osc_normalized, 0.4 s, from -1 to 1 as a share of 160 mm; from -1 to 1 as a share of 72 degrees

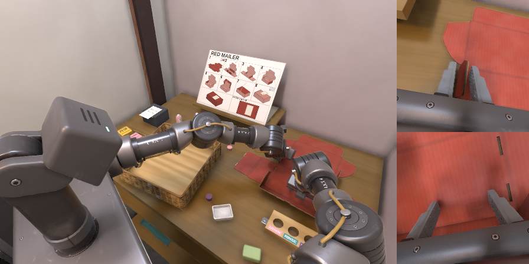R 722 -61 25, 41 11 -91, 27 -96 0, 80. L 828 117 63, 73 23 -65, 28 -96 -3, 23. Base. Camera 132 -267 751, 42 66 -62, 82 -57 -5

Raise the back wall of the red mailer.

[-0.007, -0.001, -0.069, 0.015, -0.051, 0.000, -0.45, 0.069, 0.022, -0.061, 0.003, 0.000, -0.001, 0.58, 0.000, 0.000, 0.000]
